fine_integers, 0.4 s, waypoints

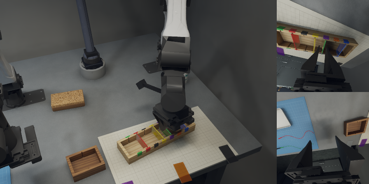R 397 -293 114, -1 5 -100, -5 100 5, 75. L 400 112 42, 20 1 -98, -15 99 -2, 20. Camera 871 -176 656, -69 30 -66, 39 92 0
39708,-29317,11431,755,-31342,-756,7500,39965,11168,4184,-2294,29337,-13,2001

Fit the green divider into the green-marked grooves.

39711,-29304,11435,760,-31343,-757,7500,39788,11260,3081,-2291,29576,211,2001
